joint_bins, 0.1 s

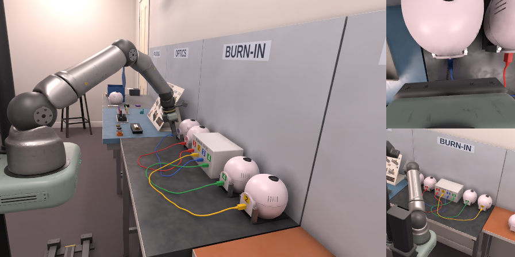R joints -38 56 6 70 -21 45 55, 582 431 45, 25 0 -97, 0 -100 0, 11. Torso joints 505. Base. Camera 225 -768 425, 35 90 -27, 94 -34 7

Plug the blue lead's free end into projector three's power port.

129 130 128 124 128 130 127 0 128 128 128 128
